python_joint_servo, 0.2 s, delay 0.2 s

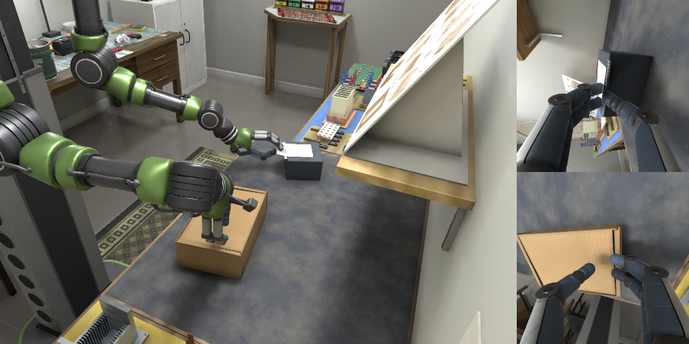R joints -6 16 76 53 -92 91, 551 -63 133, -3 24 -97, 12 -96 -24, 21, tips 0 -20 145, 12 18 147, -12 19 147. L joints 22 -12 84 2 -32 -3, 524 384 83, 92 35 -18, -17 -6 -98, 0, tips 0 5 144, 12 -6 146, -12 -6 146. Torso joints 784. Base. Camera 833 -593 691, -29 77 -57, 93 37 3
right.servo_j([-0.105, 0.287, 1.325, 0.932, -1.611, 1.591])
right.gripper.move(0.021)
right.move_thumb(0.000, -0.020, 0.145)
right.move_index(0.012, 0.018, 0.147)
right.move_middle(-0.012, 0.019, 0.147)
left.servo_j([0.388, -0.217, 1.461, 0.043, -0.551, -0.047])
left.gripper.move(0.000)
left.move_thumb(0.000, 0.005, 0.144)
left.move_index(0.012, -0.006, 0.146)
left.move_middle(-0.012, -0.006, 0.146)
torso.move(0.784)
base.move(0.000, 0.000, 0.000)

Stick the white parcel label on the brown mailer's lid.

right.servo_j([-0.105, 0.288, 1.323, 0.932, -1.610, 1.590])
right.move_index(0.012, 0.019, 0.147)
left.servo_j([0.371, -0.320, 1.639, 0.021, -0.630, -0.014])
left.move_thumb(0.000, -0.014, 0.132)
left.move_index(0.012, 0.010, 0.138)
left.move_middle(-0.012, 0.010, 0.138)
